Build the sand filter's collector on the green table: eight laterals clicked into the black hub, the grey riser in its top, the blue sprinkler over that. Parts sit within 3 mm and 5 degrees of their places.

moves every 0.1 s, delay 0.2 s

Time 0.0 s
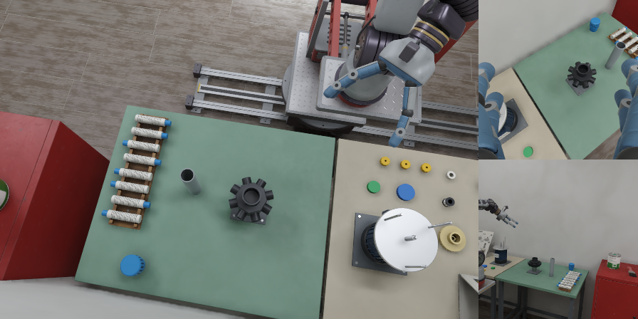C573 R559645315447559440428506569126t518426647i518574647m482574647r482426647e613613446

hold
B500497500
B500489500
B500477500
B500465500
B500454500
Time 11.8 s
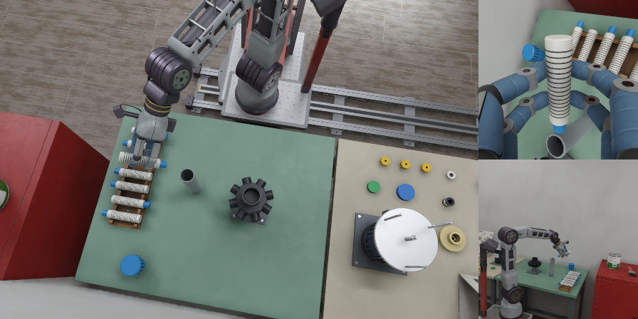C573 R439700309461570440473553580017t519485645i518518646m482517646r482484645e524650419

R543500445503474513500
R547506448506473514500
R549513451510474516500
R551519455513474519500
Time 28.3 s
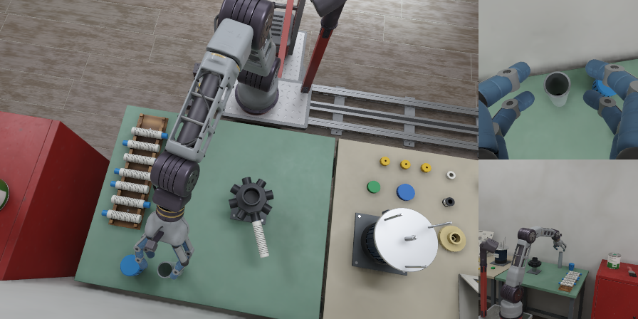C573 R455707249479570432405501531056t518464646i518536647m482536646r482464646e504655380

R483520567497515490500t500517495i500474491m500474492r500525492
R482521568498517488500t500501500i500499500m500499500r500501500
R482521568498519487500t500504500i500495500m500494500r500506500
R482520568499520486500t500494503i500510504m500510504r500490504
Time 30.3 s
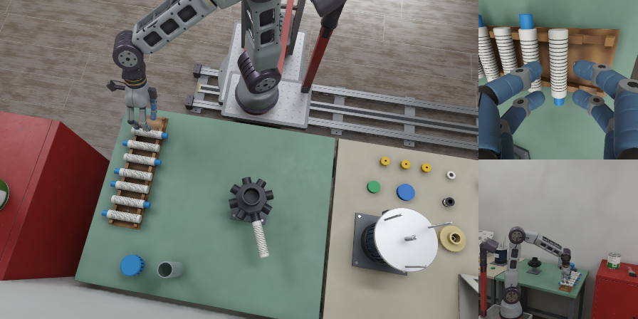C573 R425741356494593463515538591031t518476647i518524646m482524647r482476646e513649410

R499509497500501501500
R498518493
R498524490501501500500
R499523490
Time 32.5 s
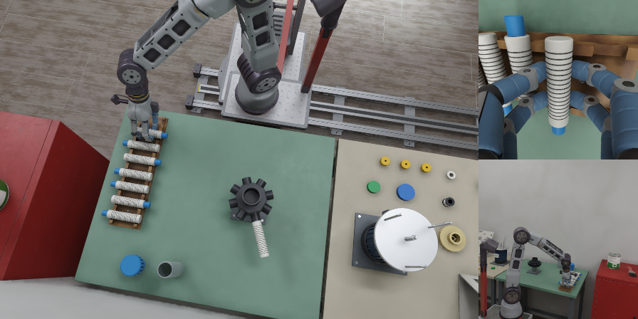C573 R425753352493593464516537591017t518485646i518518645m482517645r482483645e506650407

R517457464498480526500
R520459453498477529500t500531482i500456472r500542473
R523463447498476529500
R526465444498474529500
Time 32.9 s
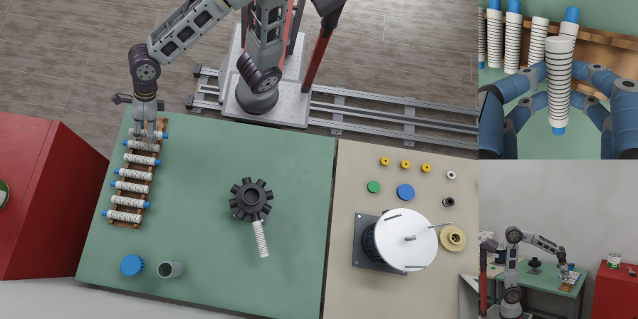C573 R428739345480590460495540592017t518485646i518518645m482517645r482484645e518649412

R529468444500471529500
R533471445502467529500
R538474447503464529500
R542477449504461529500
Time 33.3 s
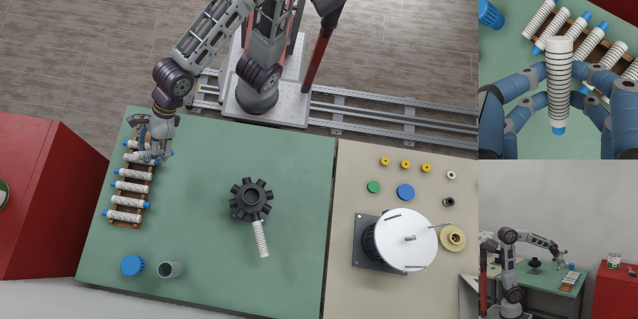C573 R439724320462576447443526578017t518485646i518518645m482517645r482484645e525650419

R547481452505460527500i500457473m500458473r500541474
R550484455506460526500
R553488457506461524500
R556491459506462523500
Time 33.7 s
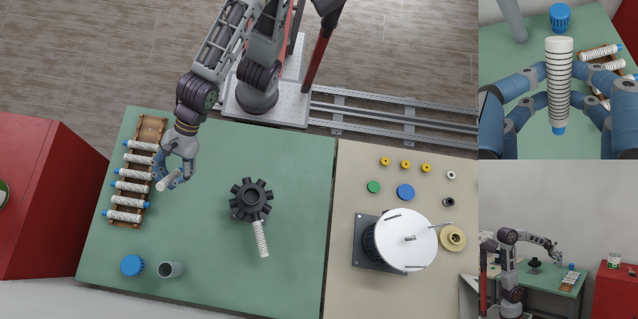C573 R456714300466565432408492538017t518485646i518518645m482517645r482484645e524650422

R559494462506464522500
R562497467506466522500
R564501471506470521500
R564506476507474521500
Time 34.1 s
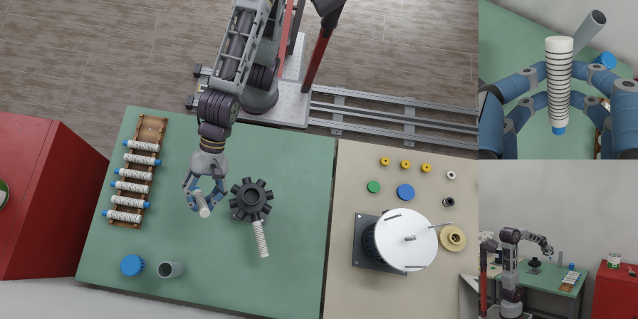C573 R479710285481563425409460489017t518485646i518518645m482517645r482484645e521650420

R561509482507480519500
R557511487507485518500
R555513492506489517500
R556517496507492518500
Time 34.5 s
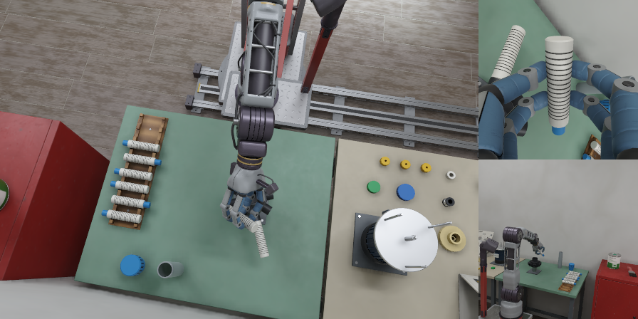C573 R504713276488566426432440457017t518485646i518518645m482517645r482484645e518649415

R559523499508495519500
R561527499508499519500
R554535500507503518500
R538543500505505515500
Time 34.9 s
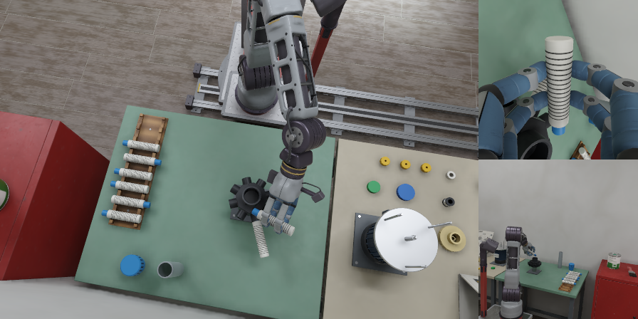C573 R527720275478569431454431445017t518485646i518518645m482517645r482484645e518649407

R520544500504504510500
R507534500502502504500
R501519501
R499508501
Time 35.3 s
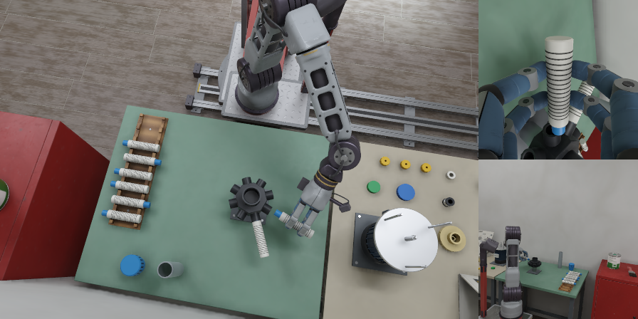C573 R540737275461568438464427442017t518485646i518518645m482517645r482484645e527652392

hold
hold
hold
R499499500
R496499500501499501500
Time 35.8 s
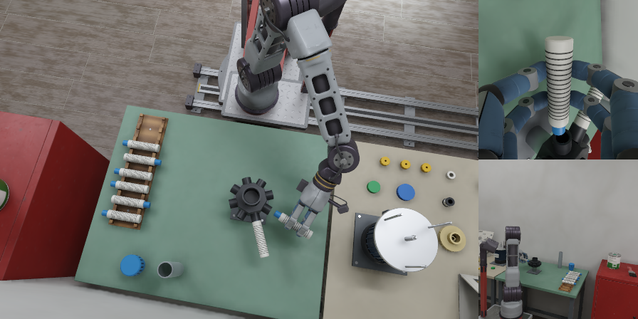C573 R540740275461568438464427442017t518485646i518518645m482517645r482484645e528652389

R495499501501498502500
R494499502
R495499503
R494500503
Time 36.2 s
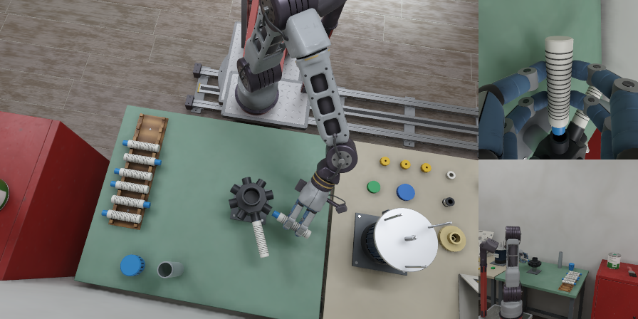C573 R539740275461568438466427441017t518485646i518518645m482517645r482484645e528652390

R495500503
R495500503
R495500503
R495500503
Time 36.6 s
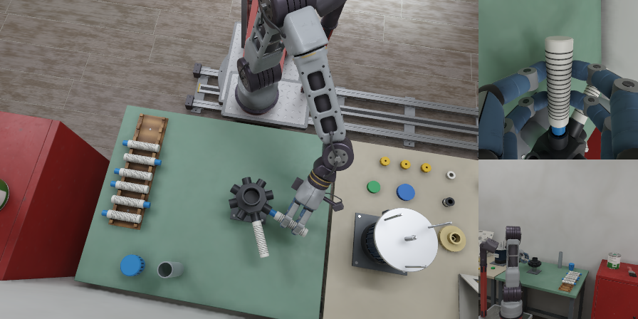C573 R537739277461568438466427441017t518485646i518518645m482517645r482484645e527652391

R495500503
R495500503
R495500504
R495500504
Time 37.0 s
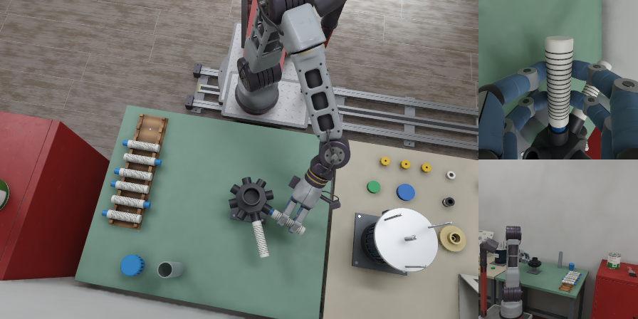C573 R535739278461568438466427441017t518485646i518518645m482517645r482484645e526651393

R495500503
R494500503
R493500504
R492500505
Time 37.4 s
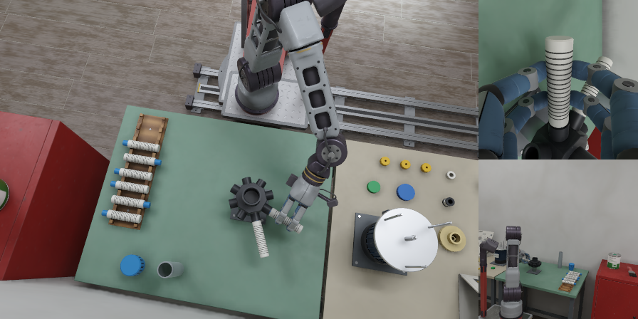C573 R533739279462568438466427441017t518485646i518518645m482517645r482484645e525651394

R490500506
R489501507
R501500500 B500500500
hold
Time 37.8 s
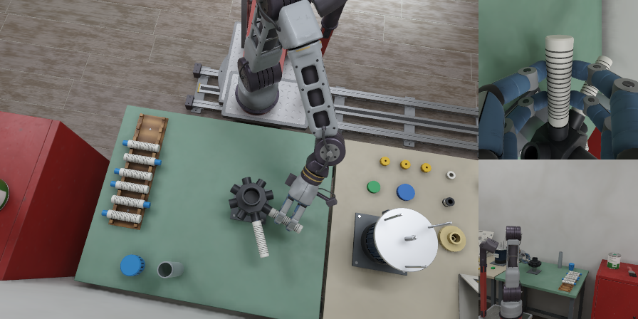C573 R533739279463568437466427441017t519485646i518518645m482517645r482483645e524651395

R500500500
hold
R498500501500500500500
hold
R500500500
R501500499
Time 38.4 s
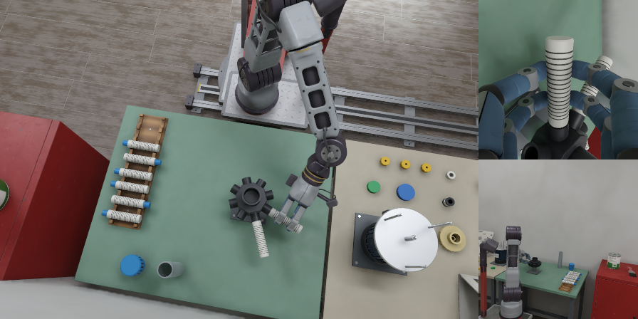C573 R533739279462568438466427441017t518485646i518518645m482517645r482483645e525651394

R502500499
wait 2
R501500499t500516493i500476490m500476490r500523490
R500500500t501500500i500499500m500499500r500501500
Rt500499500i500500501m500500501r500500501
R502498501i500500499m500500499r500500499
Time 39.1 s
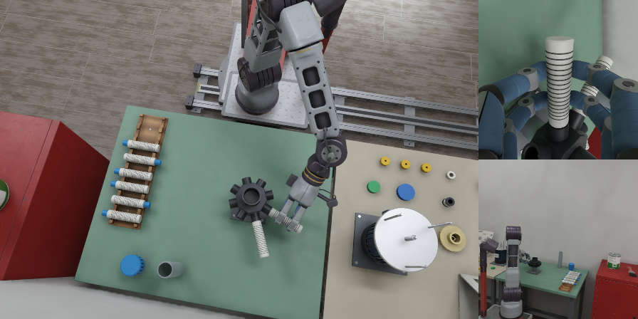C573 R533739279462568438466427441017t518485646i518518645m482517645r482483645e525651394

R505494505t500500499i500500499m500500499r500500499
R506486509t500500499m500500499r500500499
R496471511499499498500t500497500i500502500m500502500r500497500
R481457509499498496500t500495500m500503500
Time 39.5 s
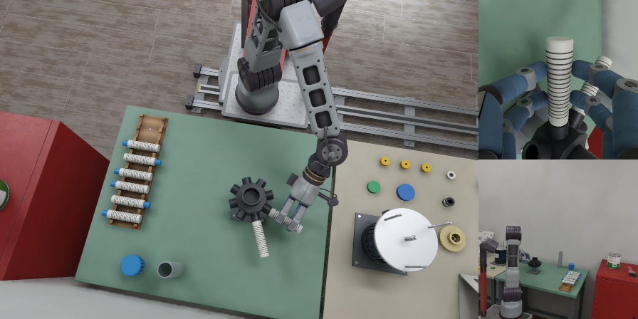C573 R534739279462568438466427441022t518482646i518521646m482520646r482481646e525651395

R465449503498498494500t500496501m500503501
R456450497498497494500t500497501i500502501m500503501r500498501
R450452495498497495500r500498501
R448454495499497496500
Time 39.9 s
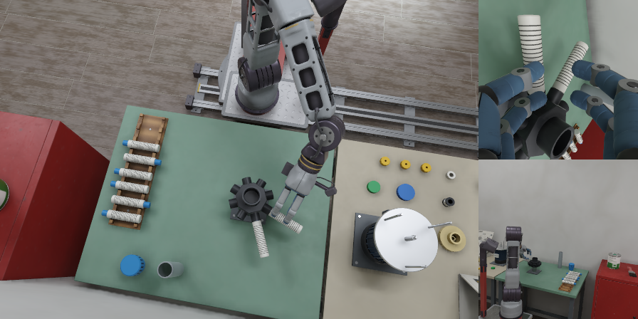C573 R530726283465569436465428441027t518479646i518522646m482521646r482479646e519649407

R447457498499497498500
R445460501500497499500
R442465506500497501500
R439471510501497502500
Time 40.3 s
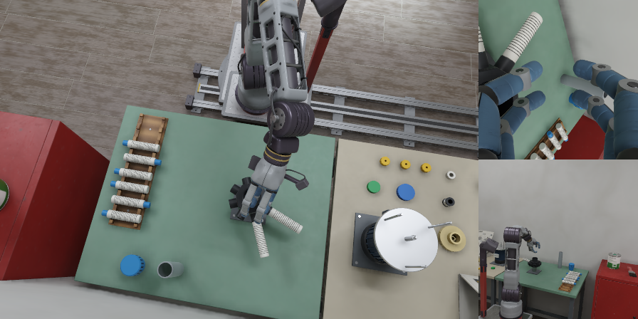C573 R508705281473570433462429441030t518477647i518524647m482523647r482477646e517649416

R438478516502497505500
R438485521504498506500
R439494527505498508500
R440501531507498508500
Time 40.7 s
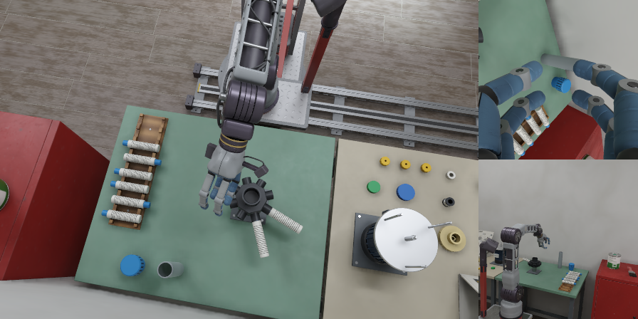C573 R484693284475570433466429439031t518477647i518524647m482523647r482477646e519650419

R443509535509498508500
R446516537510498507500
R451524540510497506500
R455530542511496504500
